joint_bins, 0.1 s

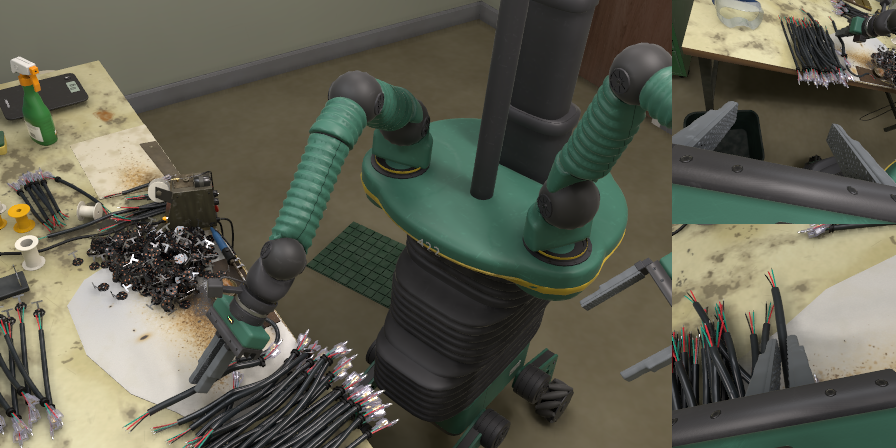R joints -17 46 1 79 130 -26 70, 729 -82 50, 64 -15 -75, -22 -98 0, 11. L joints 63 8 -7 107 46 88 74, 346 419 240, 57 -49 -66, -50 -85 20, 110. Torso joints 469. Base. Camera 1137 602 1061, -56 -51 -65, -68 73 1

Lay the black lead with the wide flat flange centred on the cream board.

133 122 135 125 133 119 118 0 128 128 128 128 128 128 128 255 128 128 128 128
